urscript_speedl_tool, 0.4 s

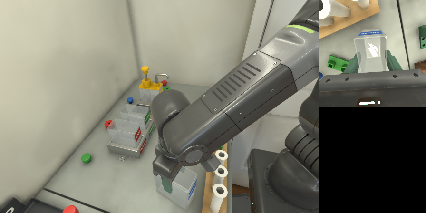R 11 426 239, 0 100 0, -57 0 -82, 58. Base. Camera 516, -4 61 79, 100 7 0

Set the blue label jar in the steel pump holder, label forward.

speedl(in_tool([-0.030, -0.026, -0.179, 0.00, 0.00, -0.02]), a=5)
rq_move(135)
set_base([0.000, 0.000, 0.000])
